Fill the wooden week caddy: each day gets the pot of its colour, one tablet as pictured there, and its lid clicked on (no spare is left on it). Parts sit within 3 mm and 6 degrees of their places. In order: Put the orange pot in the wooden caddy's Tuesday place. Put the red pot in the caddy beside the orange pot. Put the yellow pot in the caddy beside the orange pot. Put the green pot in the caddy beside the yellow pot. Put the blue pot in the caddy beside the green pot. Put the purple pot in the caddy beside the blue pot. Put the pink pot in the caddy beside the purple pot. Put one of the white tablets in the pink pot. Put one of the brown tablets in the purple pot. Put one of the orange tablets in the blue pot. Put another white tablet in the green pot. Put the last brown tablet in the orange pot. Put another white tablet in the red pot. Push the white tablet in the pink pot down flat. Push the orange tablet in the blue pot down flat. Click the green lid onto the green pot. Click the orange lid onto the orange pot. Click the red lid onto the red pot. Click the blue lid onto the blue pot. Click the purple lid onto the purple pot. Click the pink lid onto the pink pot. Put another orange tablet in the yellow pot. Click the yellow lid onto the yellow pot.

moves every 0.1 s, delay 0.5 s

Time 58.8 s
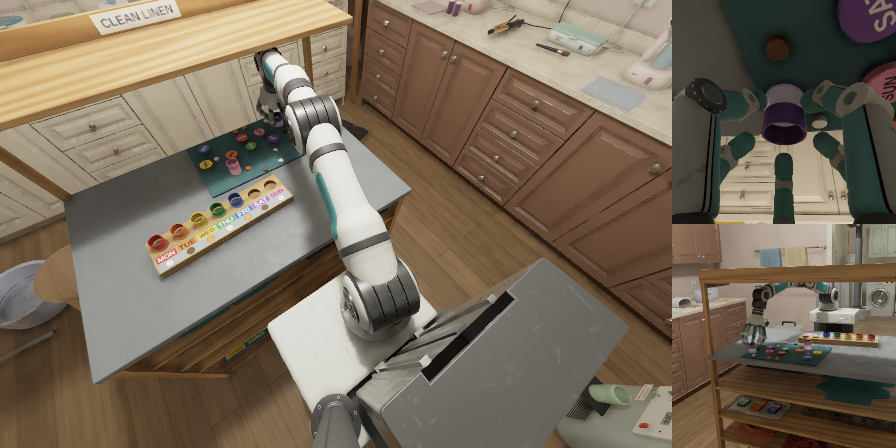C558 R443658471487595530413475542056t500464646i534489647m521529647r479529646l466489646e490588359

R501500499t500503500i496501500m498497500r502498500l502501500
R501501499500501499500t500504500i494501500m497496500r503496500l504502500
Rt500504500i494502500m497496500
R500500498500500500500t500504501i494502500m497496500r503496500l504501501
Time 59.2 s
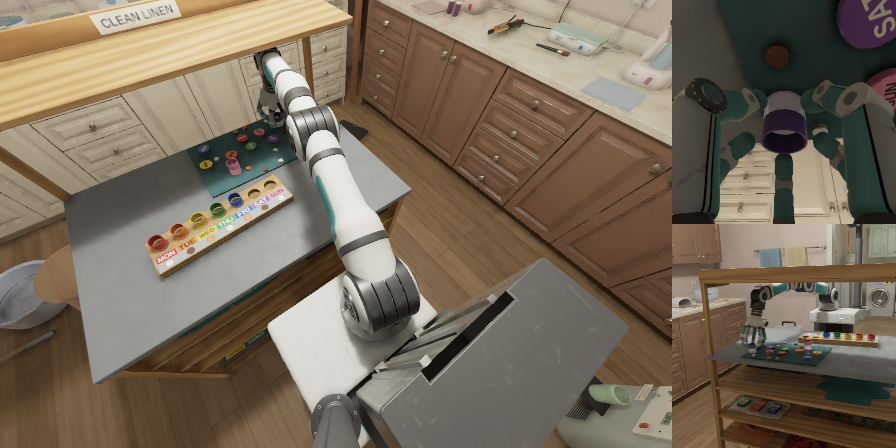C558 R443659471488595528412477542056t500464646i534489647m521529647r479529646l466489646e490591360

Rt500504500i494502499m497496500r503496500l504501500
R501499499t500505500i494502500m497496500r503496500l504501500
Rt500505500i495502500m497496500r503496500l505502500
R501499499t500505500i495502500m497496500r503496500l505502500
R501496498t500499500i500500499m497496500r500500499l500500499
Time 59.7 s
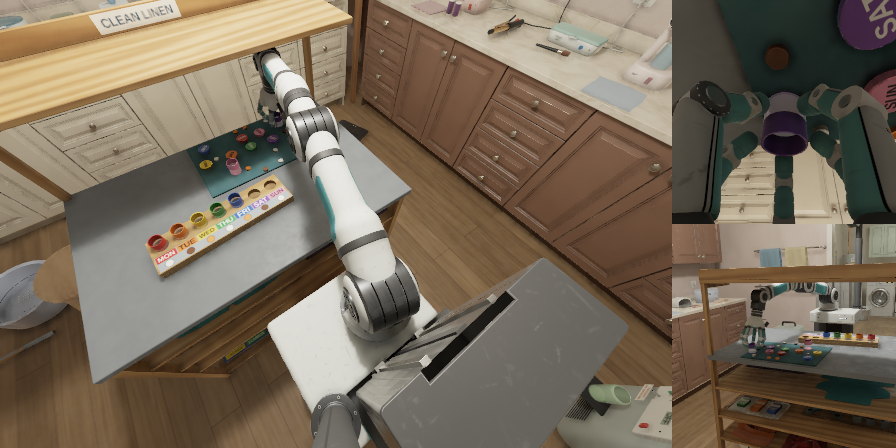C558 R443660471489596528413478543047t500468646i528491647m519525647r481525646l470490646e490592360

R501493496m496495500r500500499l499500499
R501492490502500501500t500504498i494501497m498497498r503495498l505501498
R502494484504500503500t500508498i489503496m495494496r506491497l510503497
R502494481504500503500t500511496i486504494m493491493r509488494l515505494
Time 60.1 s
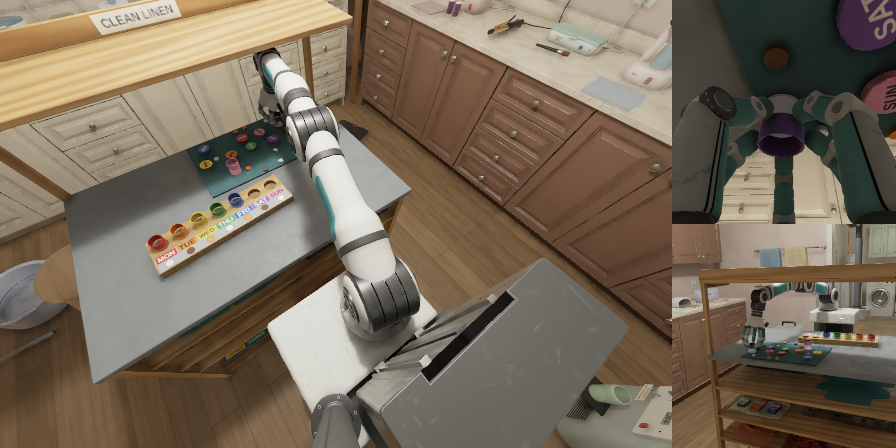C558 R443660471489595528413477543038t500473647i524493648m515521647r484522647l473491647e490592360

R502493476504501503500t500511496i486504494m492490494l515505494
R502491469505501503500
R503488461505501503500
R501489453503502503500l514505494
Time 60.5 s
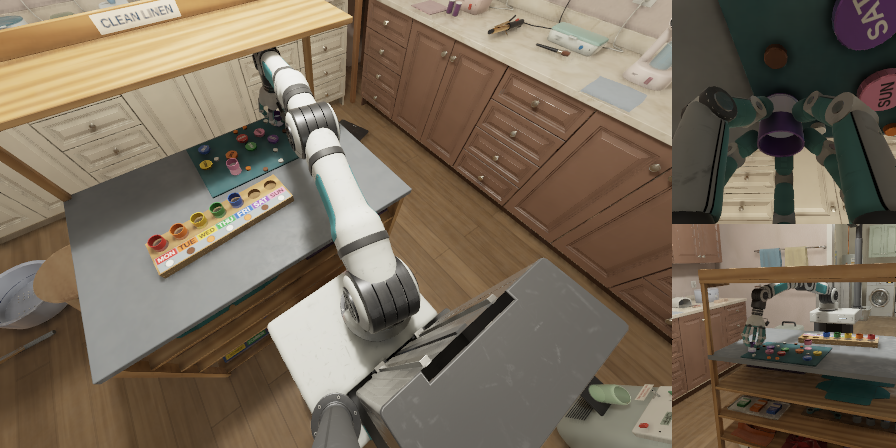C559 R443658469488595529413476542035t500473647i523493646m514518647r484522647l473491647e491581356

R499492446502502502500
R498494443501502501500
R497495443499502500500
R496496443497503499500
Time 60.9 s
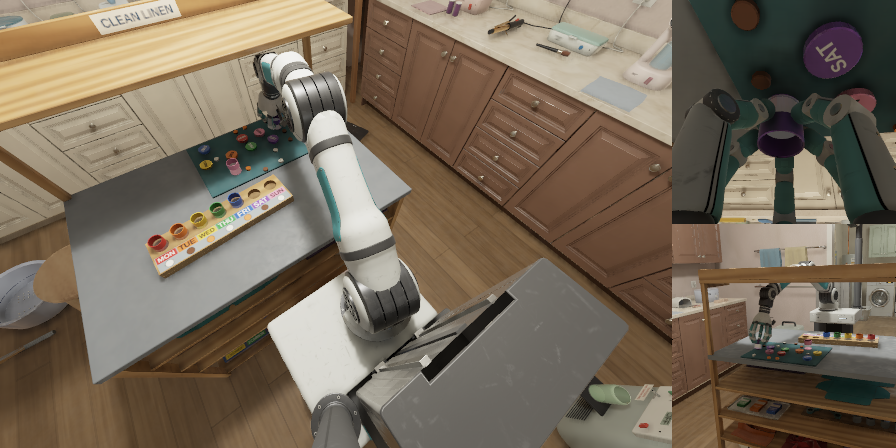C558 R444655458484592536415468541033t500474647i522494647m513518646r485521646l475492647e494562345

R494498443496503499500
R494499443496503498500
R494499444495503498500
R493500444495502497500
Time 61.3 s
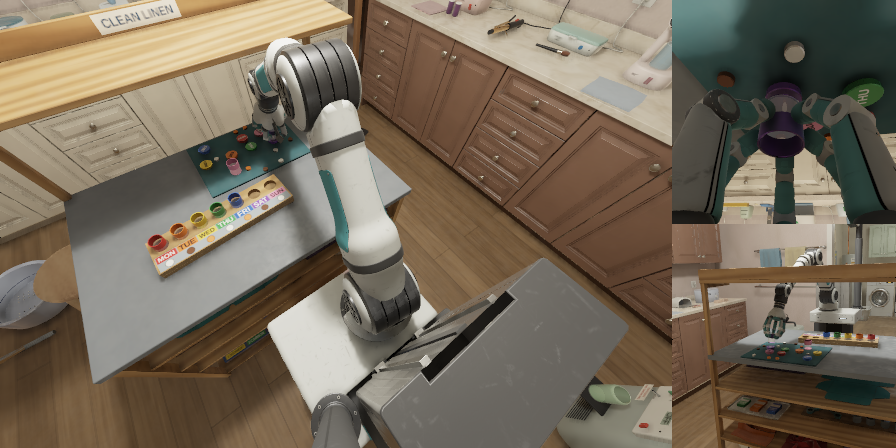C558 R443651436482590540417465543033t500474647i522494647m513518646r486521646l475492647e497547329

R493500445495502497500
R493501446495502497500m493491494r507488494l514506493
R494500450495502498500
R495501457496502498500
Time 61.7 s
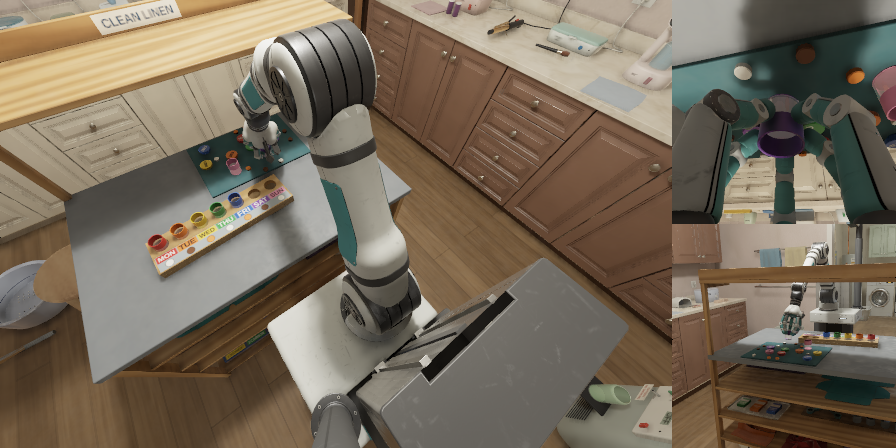C558 R440651412486592537418468548033t500474647i522494647m513518646r486521646l475492647e499539316

R496500466497502498500
R498500479497501499500
Ri486503493m494491495
hold
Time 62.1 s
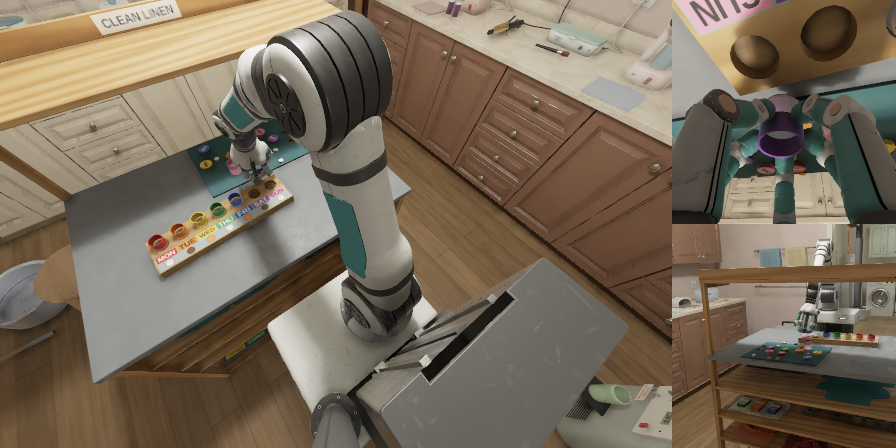C558 R437651388491595531419475552033t500474647i522494647m513518646r486521646l475492647e501535305

hold
R501502500496500500500
R501506500493500500500
R501508501495500500500i486504493m493492495
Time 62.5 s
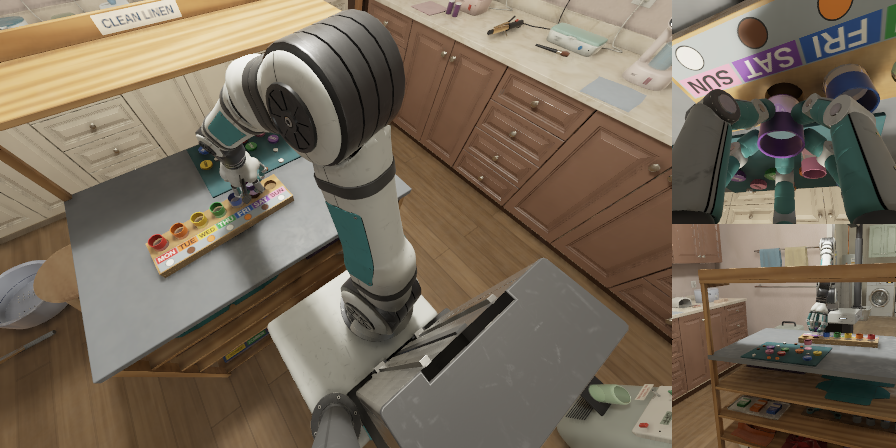C558 R435652376493596528419478555033t500474647i522494647m513518646r486521646l475492647e501534302

R501508500498500500500
R501505499
hold
hold
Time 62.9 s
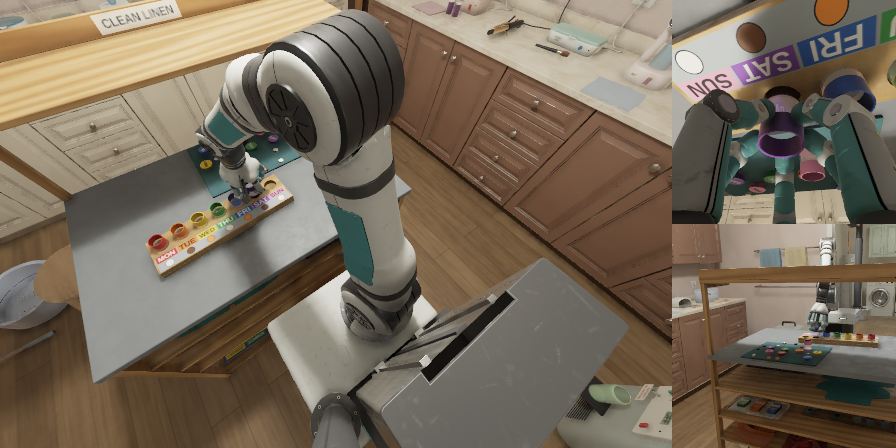C558 R435652376493597524419481556033t500474647i522494646m514518646r486521646l475492647e500535304

Rm494492496l514506493
Rt500508497i489503495m495494497r506491496l511505495
R502501500t500503499i496501499m498498499r502497499l504502499
R502503500t500499500i500499500m500500499r499500500l500499500
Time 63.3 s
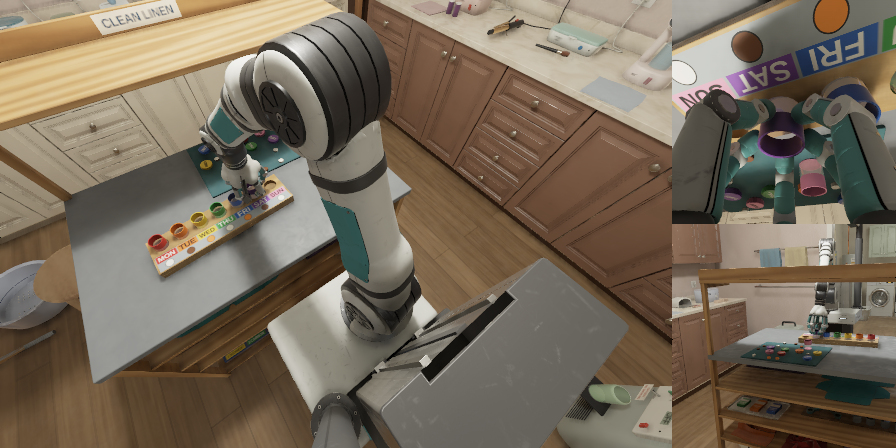C558 R435656376493598521419483556033t500474647i522494646m513518646r485521646l475492647e499536305

R501503500i501500500l499499500
R501502500t500499499m500500499r500500499
Ri501500500m501501500r500501500l499500500
Rt500497499i503499499m502503500r498502499l497500499
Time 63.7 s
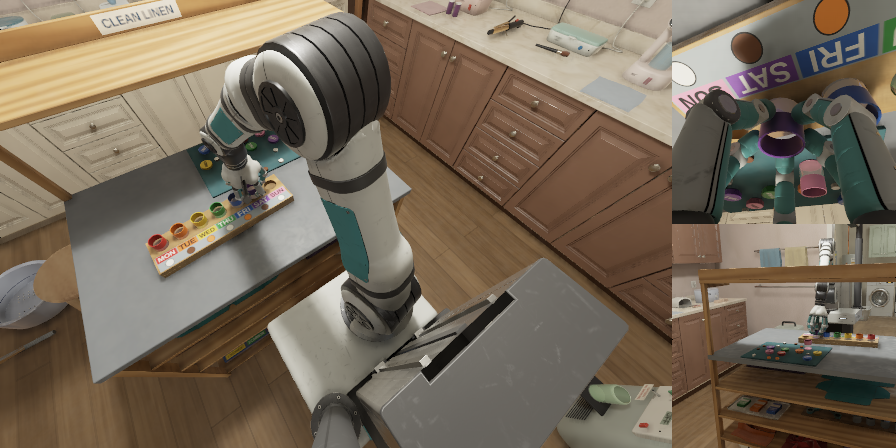C558 R435656376493598521419483556034t500474647i522494647m514519647r485522647l474492647e499536305

R501496500t500494500i509496499m505507500r496505499l494498499
R501493500t500494500m505507500r495505500l494498500
R501486500r497504500l496498500
R502480499l499499500
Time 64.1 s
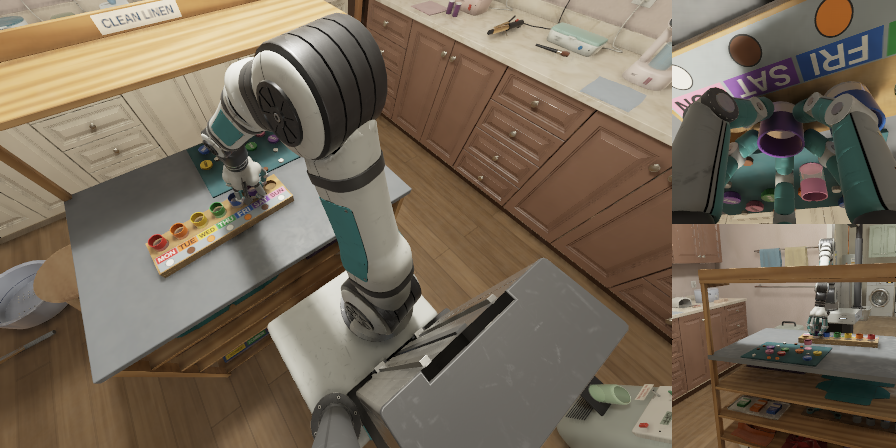C558 R435657376493598521419483556037t500472647i524494647m515520646r484523647l473491647e498536306

R502480499
R500485501
R495491509500501501500
R489494518500502502500
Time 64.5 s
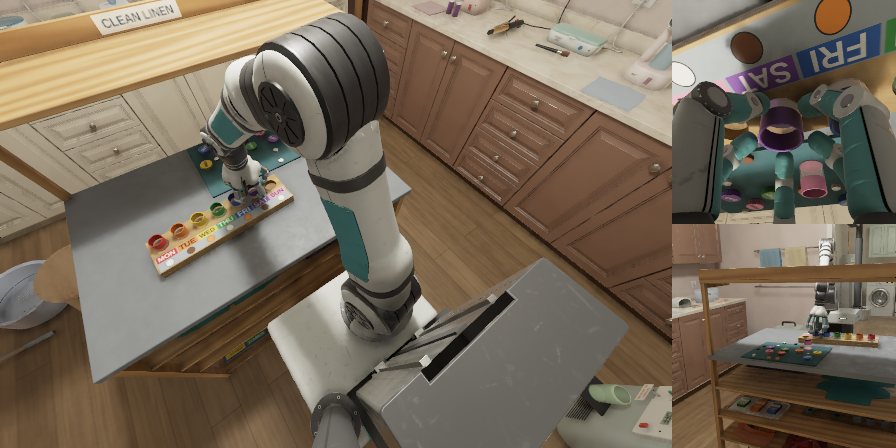C558 R435654376493598521419483556051t500466646i532490646m519526646r480528646l467489647e500535305

R483498526499504503500
R479500531499505504500
R477502535499505505500
R477502536499504505500
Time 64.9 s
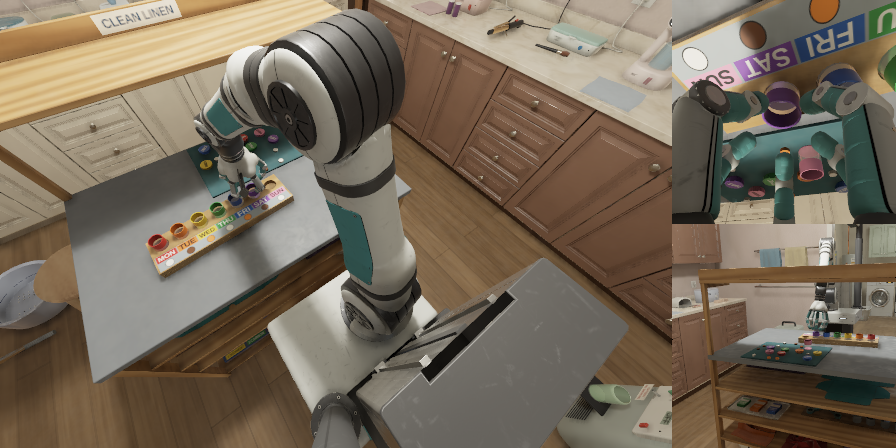C558 R434648378493598521420482557052t500466646i533490646m520527646r480528646l467489646e501535304

R477503535499504505500
R478504532500505505500
R482504528500504505500
R486502521500503504500
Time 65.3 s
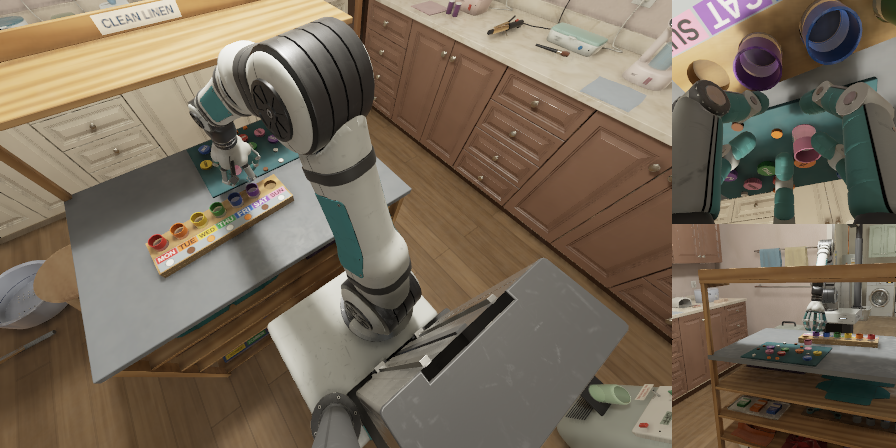C558 R425648390489597520424479562052t500466646i533490646m520527646r480528646l467489646e494540313

R493500512
hold
hold
hold
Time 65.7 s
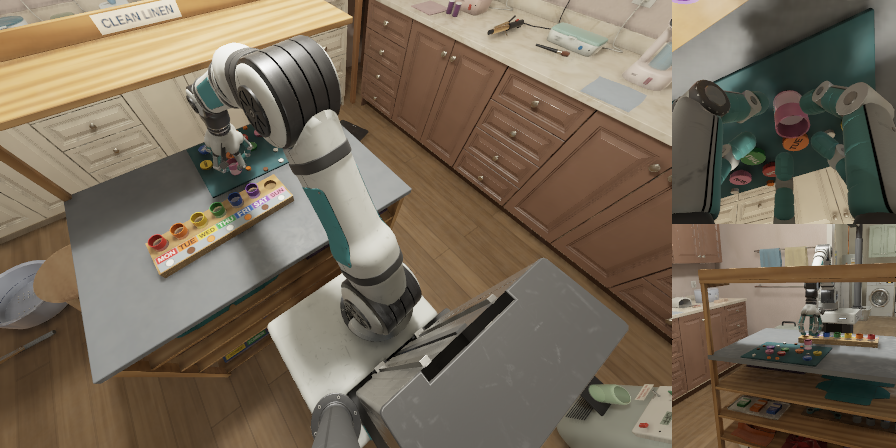C558 R415650404484597519430476567052t500466646i533490646m520527646r480528646l467489646e487547322

R501510499500500500500t500501500i499500500m499499500r500499500l501501500
R501520499499500499500t500504500i496501500m497497500r502497500l504502500
R501521499
R501515499499500500500t500504500i496501500m497496500r502497500l505501500
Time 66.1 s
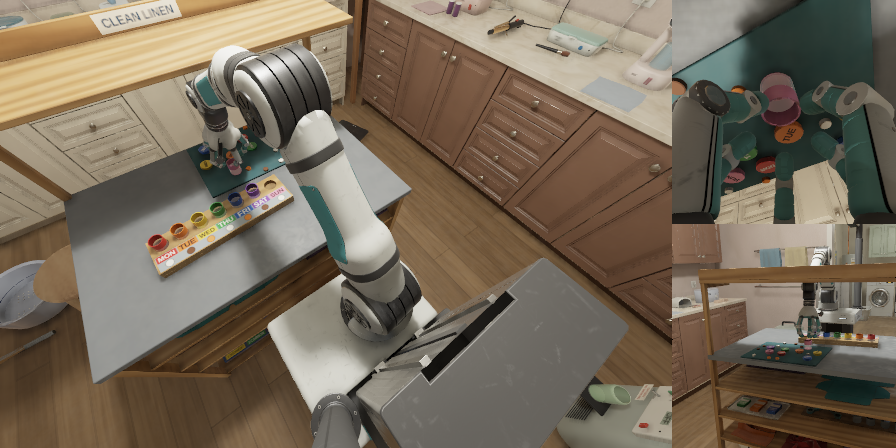C558 R413650407483597519431474568052t500466646i533490646m520527646r480528646l467489646e486549325

R501508499t500504500i496501500m498496500r502497500l505501500
Rt500504500i496501500m498496500r502497500l505501500
Rt500504500i496501500m497496500r502497500l505502500
Rt500504500i496501500m497496500r502497500l505502500
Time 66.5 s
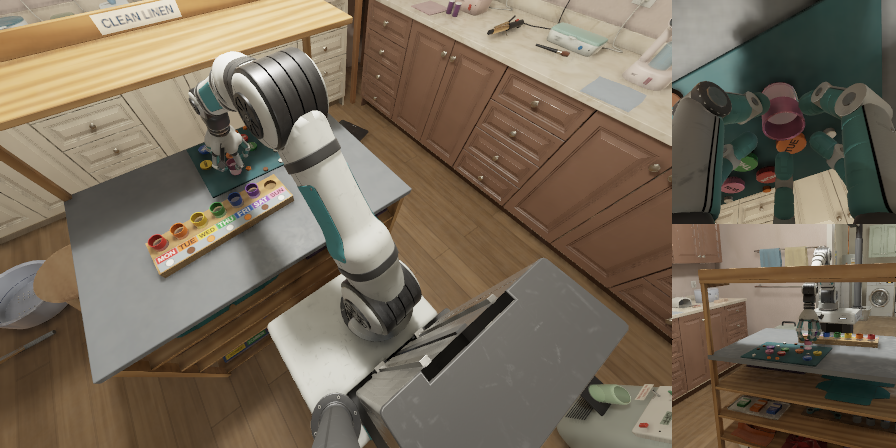C558 R413657407484597518431476568047t500469646i530491646m518525646r481526646l470490647e484551326

R502495500t500499500i496501500m499500500r502497500l505502500
R503492499i496501500m500500499r499500500l500500499
R511489494500499500500t500504499i497501499m497495498r502497499l505502498
R520489488500498499500t500508497i492502496m494491496r505493496l509503495
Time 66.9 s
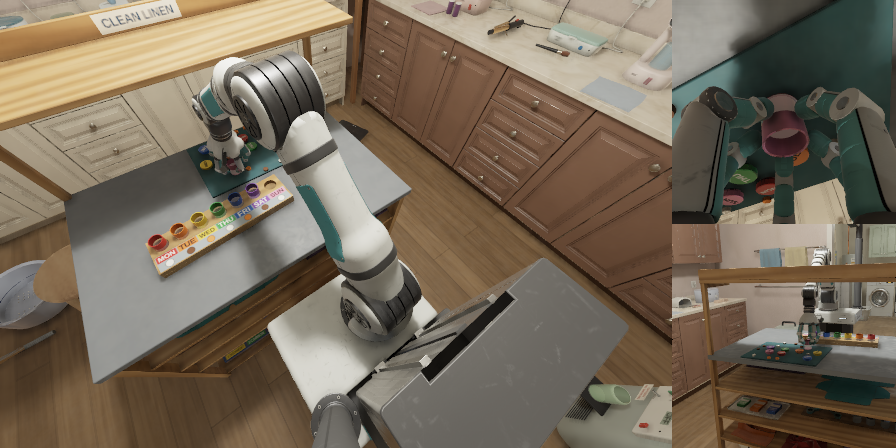C558 R413659407484597518431476568039t500473646i526492646m516522647r483524646l474491647e483552327

R530487483500497500500t500510496i488504494m491488494r508490495l514505494
R536488479500496500500
R540489476499495499500l513504494
R541491476499495499500
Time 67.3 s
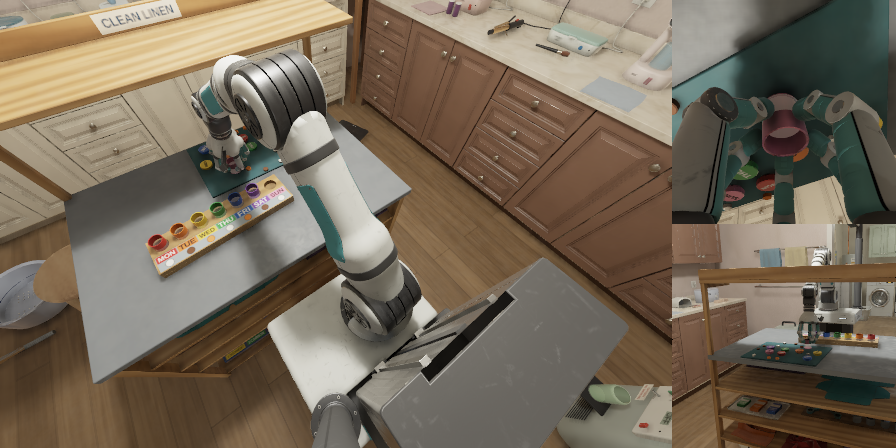C558 R415657406484597518431476568038t500473647i524492647m516521647r484522647l475492647e485550326

R541494477499495500500
R538497478499496500500
R532499481500497499500
R525500485500497499500
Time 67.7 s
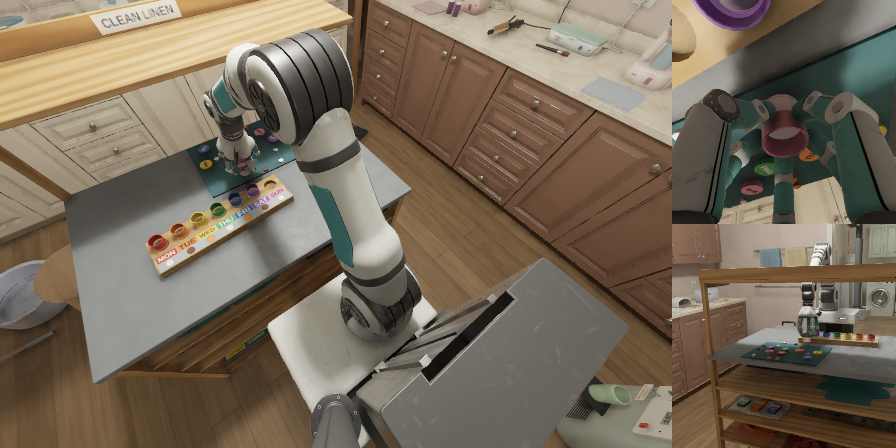C558 R428652397483597517427476564034t500475646i523492646m515520647r485521646l477492647e495541317

R515500491
hold
hold
hold
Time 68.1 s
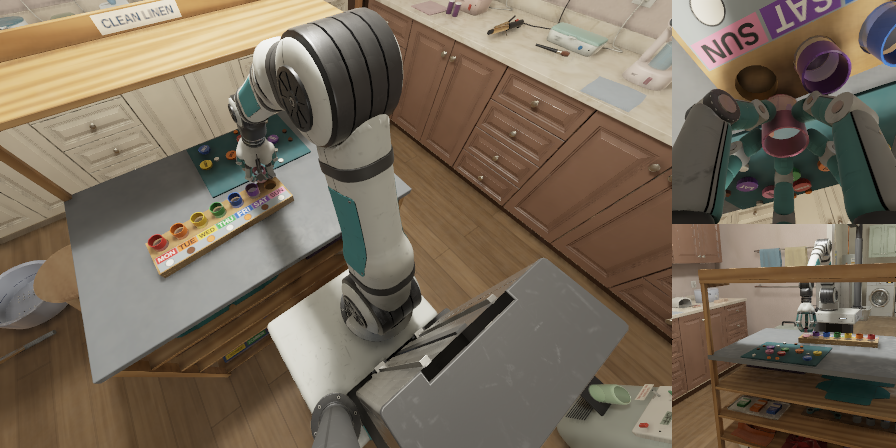C558 R444651388483597516423477559034t500475646i523492646m515520647r485521646l477492647e504535308

hold
hold
R501502500498500499500
R501506501497500497500
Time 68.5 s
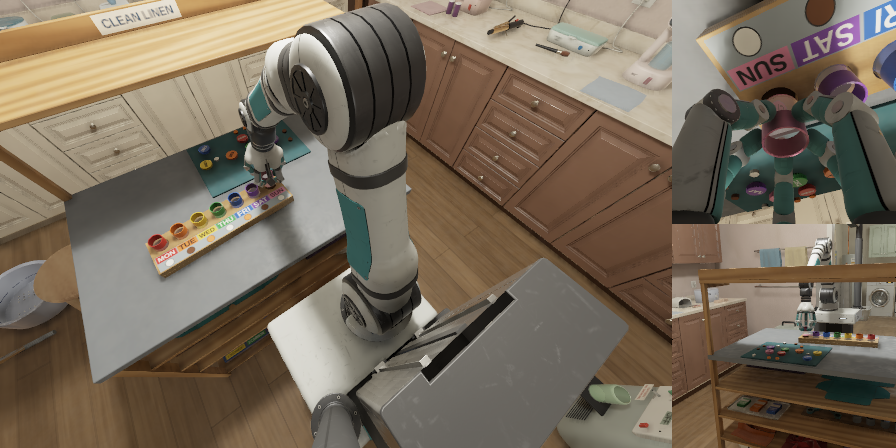C558 R447651386483597515422477558034t500475646i523492646m515520647r485521646l477492647e506534306

R502509501
R501508500
R502504499
hold
hold
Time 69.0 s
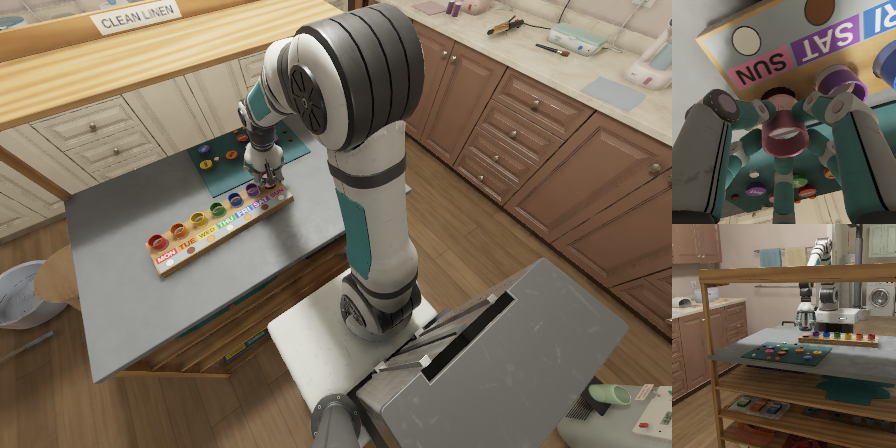C558 R447652386484598513422479559034t500475646i523492646m515520647r485521646l477492647e505535308

hold
R501503500t500504498i494502497m495494497r503496498l507502497
R501505500t500501500i499500500m500499500r500499500l501500500
R501505499t500499500i501500500m500501500r500501500l499500500
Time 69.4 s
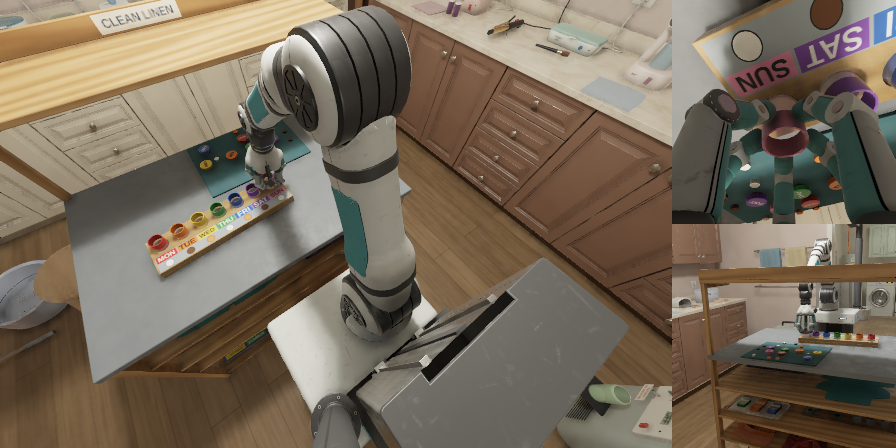C558 R447655386485598512421481559034t500475646i523492646m515520647r485521646l477492647e504535309

R501502499m500501500r500501500
Rt500499499i501500499m500501499l499500499
Rt500499500m501501500r499501500
R501497500t500495500i505498500m503504500r497504500l495498500
R501493500t500492500i508497500m505507500r495507500l491497500
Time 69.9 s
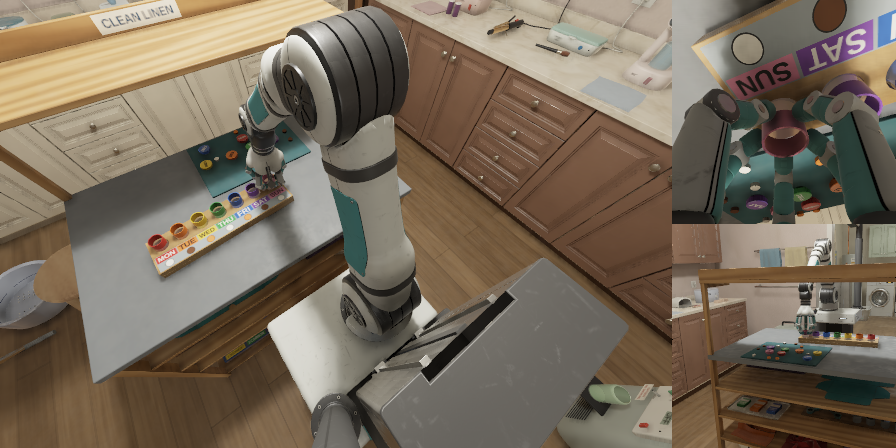C558 R447656386486598512421481559035t500475646i524492647m515520647r484521646l476492647e504536310

R501486500t500493500
R501480500r498503500
R501481500
R501484500
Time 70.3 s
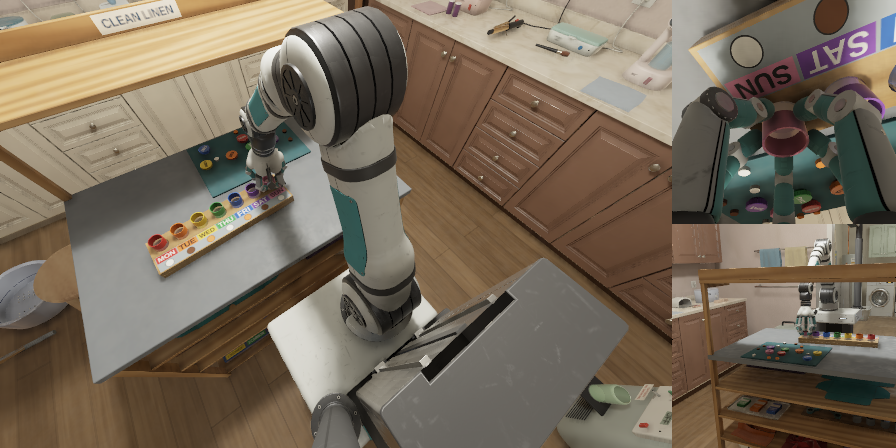C558 R447657386485598512421481559039t500473646i525492646m516522647r483523646l475492646e504536310

R501487500
R501487499
R502491499
hold
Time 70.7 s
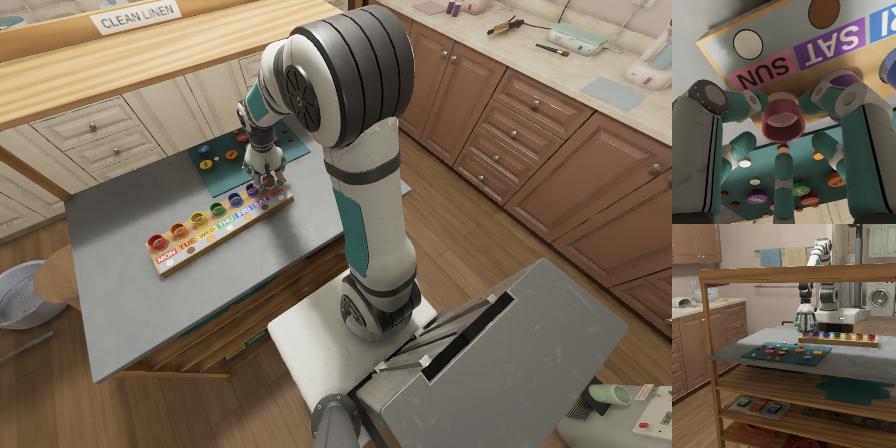C558 R447651386485598513421481559054t500465646i533489646m521528647r479529646l466489647e506535307

hold
hold
Rt500499500i501500501
Rt500492503i512496504m504506503r496506503l489497503
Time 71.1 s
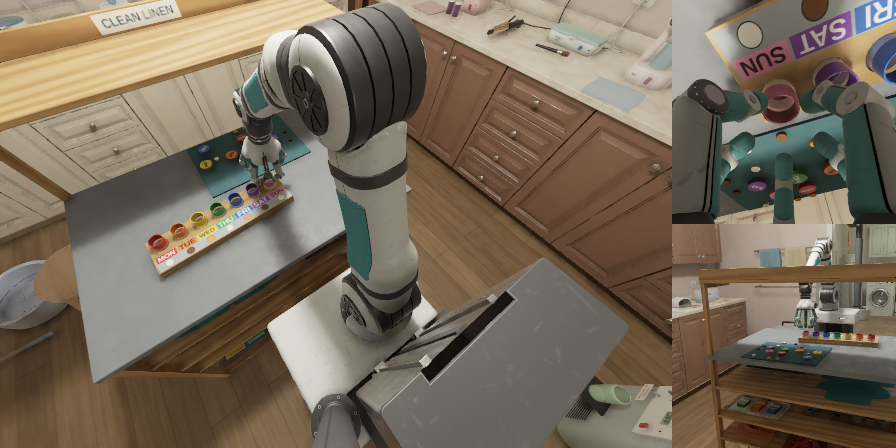C558 R447646386485598512421481559055t500465646i533489646m521529647r479529646l466489647e507534305

Rt500478505i539487503m514520505r485521505l464488504
Rt500461503i563480492m525535502r476533503l441481494
Rt500457498i564479481m526536497r476534498l437479481
Rt500468496m519526495r481526495l455485479
Rt500484496l479493488
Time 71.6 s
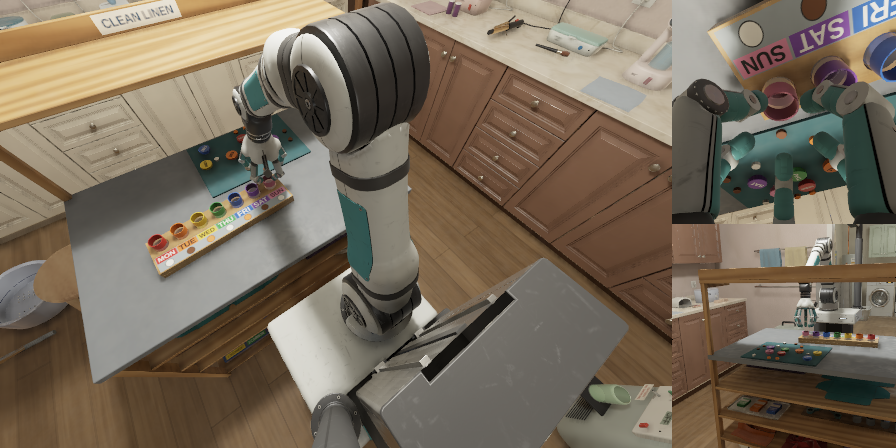C558 R447646386485598512421481559058t500463647i536488648m522530647r478530647l464488647e507534305

Rt500493498i508498493l490497492
Ri504499496
Rt500499499i504499496
R501499500t500503500m499499500r501499500
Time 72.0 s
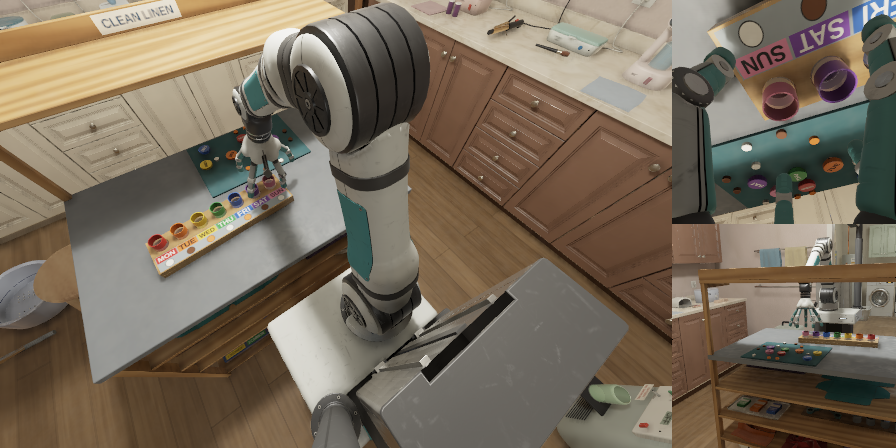C558 R447646386485598512421481559150t500416649i605466636m549568649r452566649l397466637e507534305

R501500502499500500500t500507500i503499497m497496500r503496500
R502500505499501500500t500509500m495493500r505493500
R502501508499502500500t500510500m494492500r506492500
R503501510499502499500t500509500m494492499r506492499
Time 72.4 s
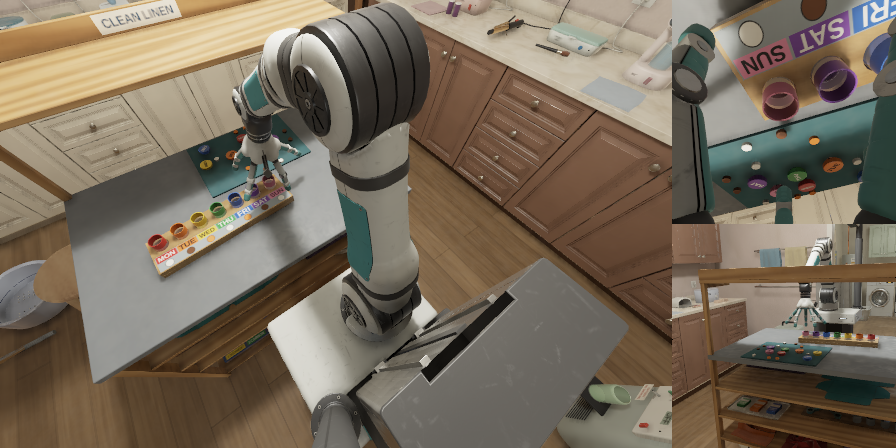C558 R447646386485598512421481559158t500410647i610464632m553573647r447573647l388463630e507534305

R503502512498502499500t500507500m494492499r506492499
R502502514498503499500t500505499m494492499r506492499
R503504515498503498500t500505500m494492500r506492500
R503504516498503498500t500506500m494491500r506491500
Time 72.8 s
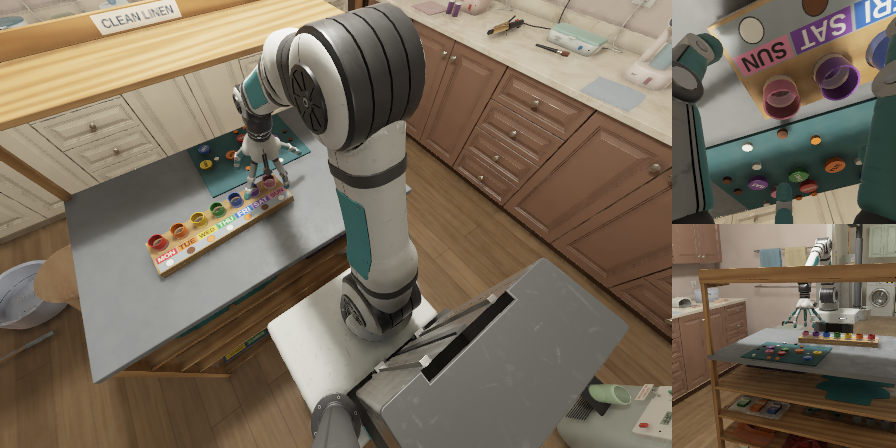C558 R447646388486598511422482560145t500420647i610464632m548565647r453565647l388463629e506534307

R503505517498504499500t500507500m493491500r507491500
R503505518498504499500t500508500m493491500r507490500
R503506518498504498500t500508500m493491500r507490500
R503507518498504498500t500508500m493491500r507490500
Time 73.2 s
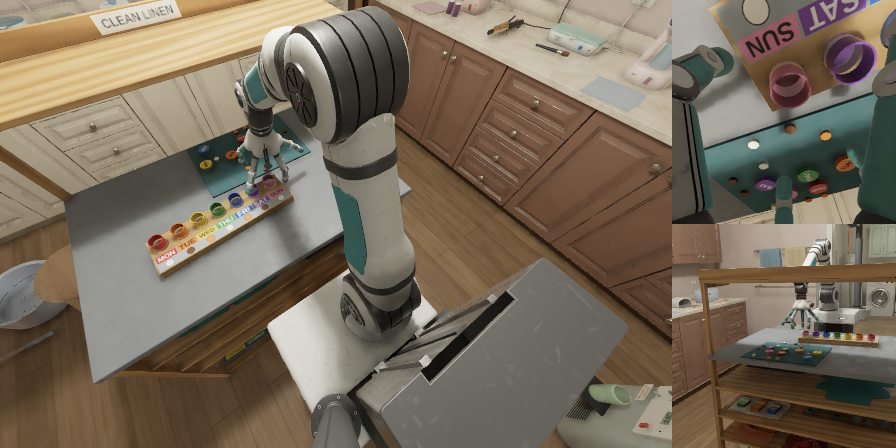C558 R448648394489599509424486563123t500428646i610464632m540555646r460555646l388463629e503537313

R503508518498504498500t500508500m493490499r507491499
R504509518498503498500t500508500m493490495r507491495
R503510517498503498500t500509500m493490492r507491491
R503510516499503498500t500510500m494491489r506491489
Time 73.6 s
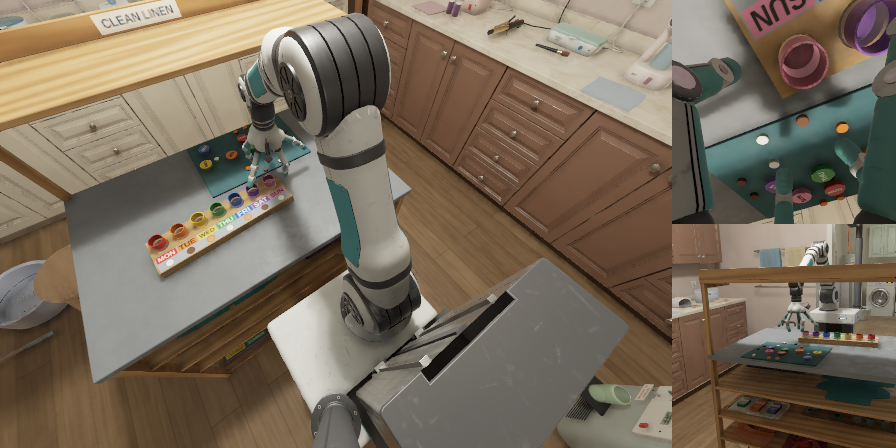C558 R449650401491599506427490568099t500437647i610464632m532545647r468544646l388463629e501541320

R503510514499503498500t500511497m494492491r506492491
R503511513499503498500t500511493m494492494r506492495
R502511512499503499500t500511490m497495498r502497498
R502510511499503499500t500510489m498498499r502497499
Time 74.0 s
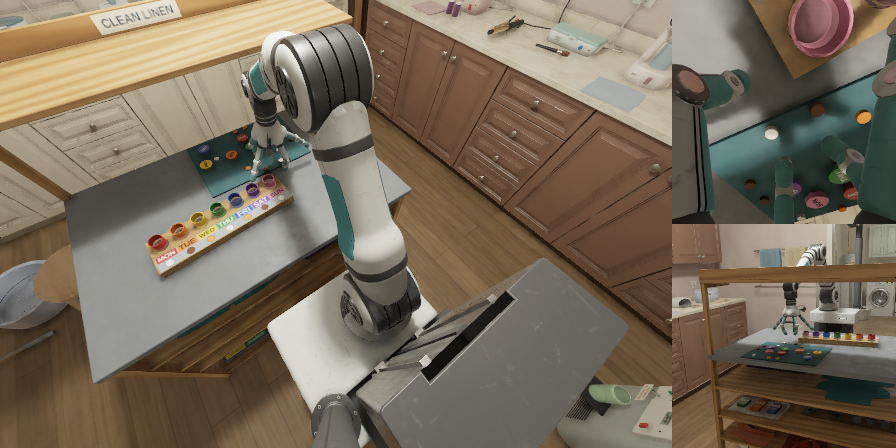C558 R450654409495600503431494572072t500448647i610464631m523532642r477532642l388463629e498546327

R502509509499502499500t500510492m498497499r502497499
R502509507500502499500t500509496
R501507506500502499500t500501502i502499498m499498499r501499499
R501505504t500498502i500500499m498497499r502497499l502501502
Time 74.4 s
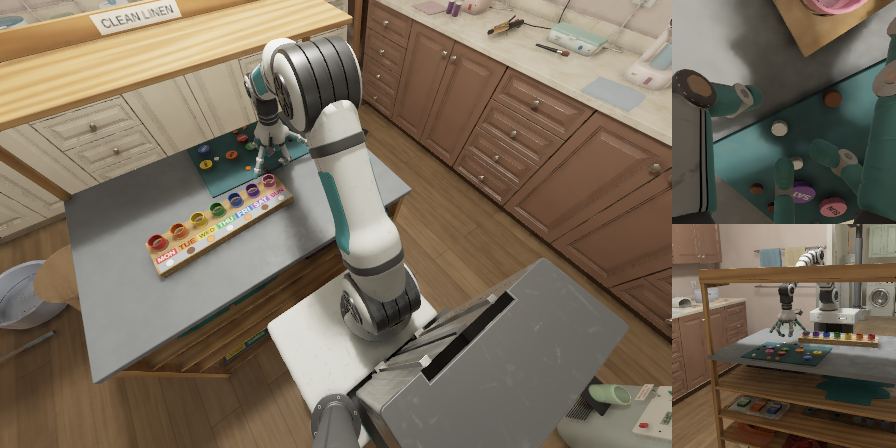C558 R451659415498600501434498575047t500462640i611464631m517523633r483523633l388463629e495551334

Rt500497499i502499498m499499500r501499500l499500500
R501500500t500502498
Rr499501501
Rt500505498m499499499r500499499l502500501
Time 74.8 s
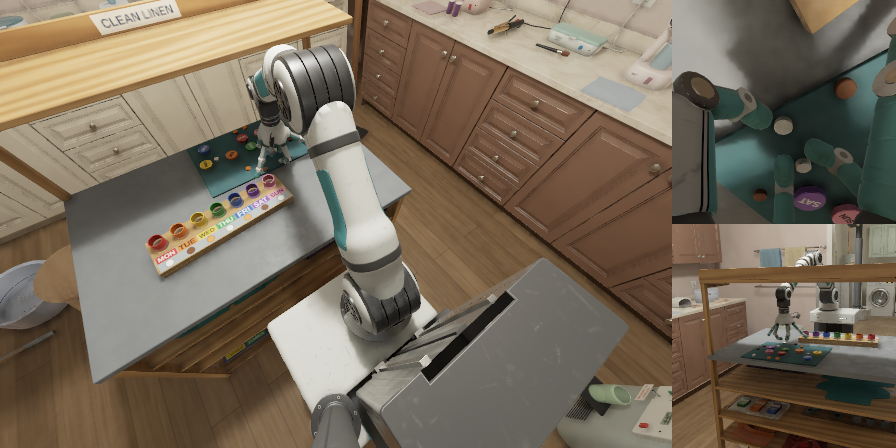C558 R452663418499600500437500577036t500472633i611464631m515521632r485521632l388463629e494555337

R501500499t500502500m499499500r501499500l501500500
R501504499t500505500m498496500r503496500
R500508499500500499500t500504501m498497501
R500509499t500505500m498496500r502496500
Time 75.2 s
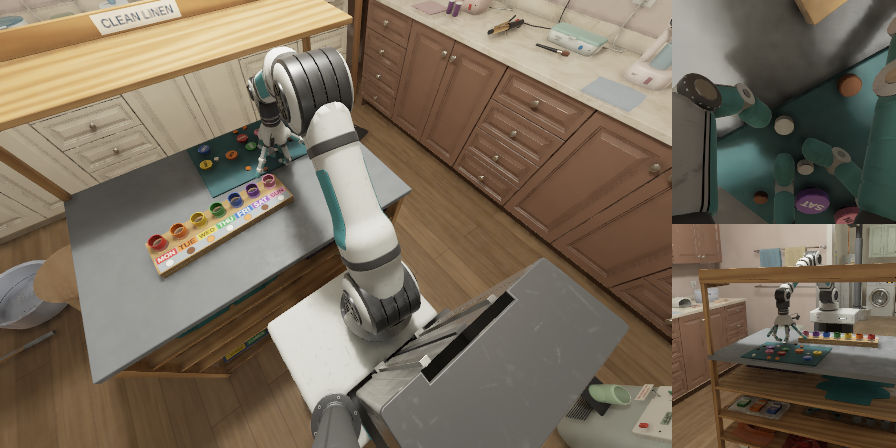C558 R452664419499600500437500577035t500472633i611464631m514519632r486520632l387463629e494555338

R500507500t500505500m497496500r503496500l499500500
R501504500t500505500m497496500r503496500
Rt500504500m497496500r503496500
R501499499t500505500m497496500r503496500
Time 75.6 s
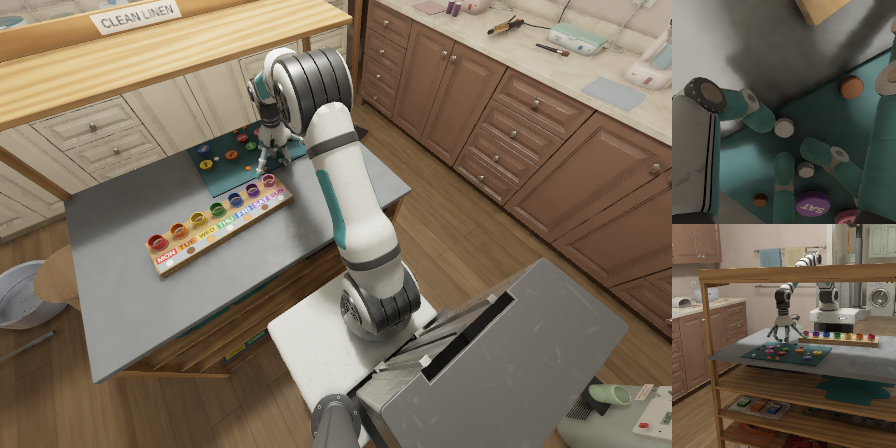C558 R452666419500600500437500577027t500477633i612464630m512517632r488517632l388463629e493556339

R501498499t500505500m497496500r503496500
R501495499t500503500m498498500r501498500
R500491498t500501498m499499498r501499498l501500501
R499481491500498501500t500502497i498501502m499498497r501498497l504501504
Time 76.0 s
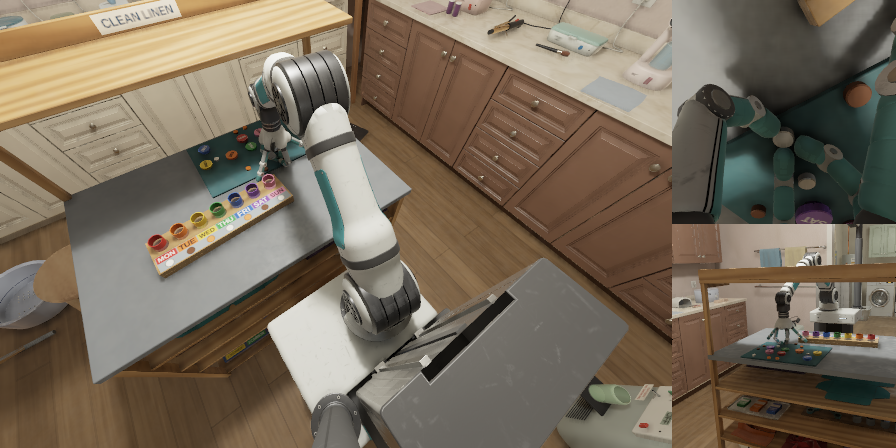C558 R452668419500600500437501577016t500483633i612464630m509512633r491513632l386463628e493557339

R497470481499496501500t500504497i496502504m498497497r502497497l506502505
R496465469499494501500t500504498i495502505r502497498l506502505
R495468460499492500500i495501504r502497499l505502504
R495478453499491500500l506502505
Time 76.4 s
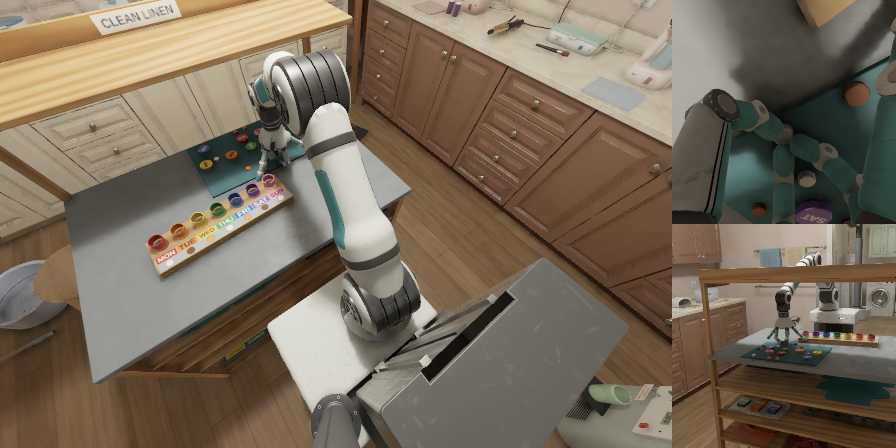C558 R451667419500600500437500577011t500485633i612464630m508511633r492511633l387463629e493556339

R495488450500491500500i497501502m498497498l506502505
R496499454501492499500
R497506462501494499500i497501502l501500500
R499506479500497500500i496501503l498499498
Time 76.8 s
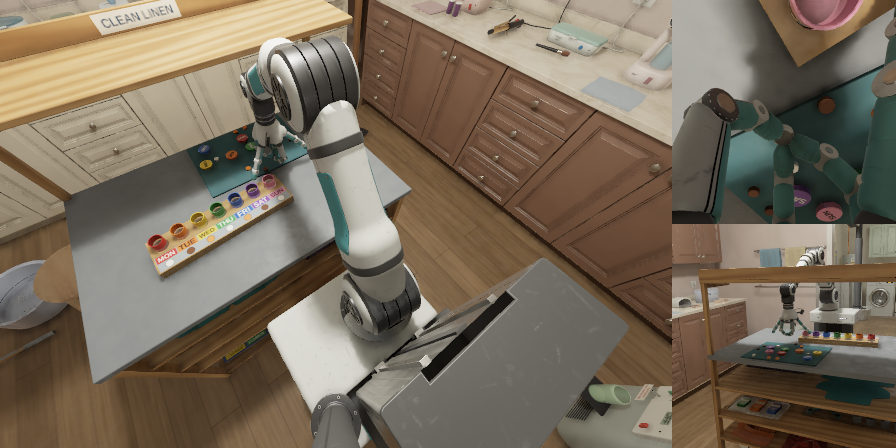C558 R449654407499600499430500572012t500485633i607466635m508511633r492511633l394465635e496547328

R501501493i496501503l499500499
Rl502501501
hold
R501500500t500503498i500500499m498498499r502498498
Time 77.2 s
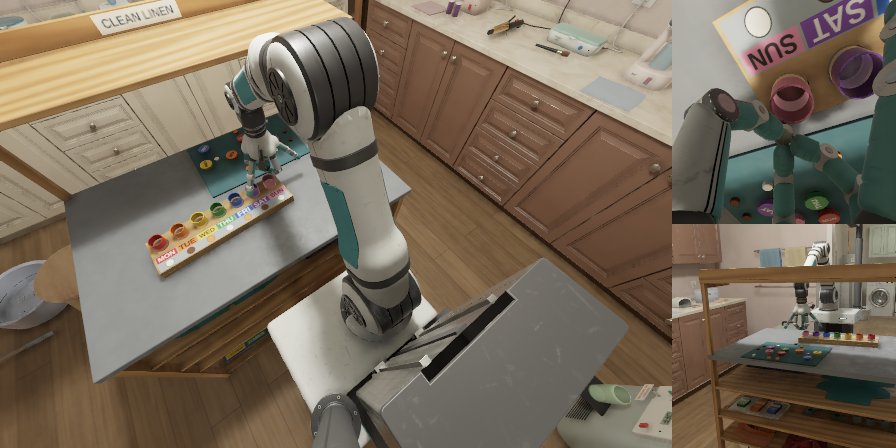C558 R447653388500600500423500563011t500485633i603467637m508511633r492511633l399467639e499539316

R501503500t500501499i501500499m499499499r501499499l499500499
R501505500t500499500m500501500r500501500l497499498
R502505500i501500500m501501500r499501500
Rt500498500
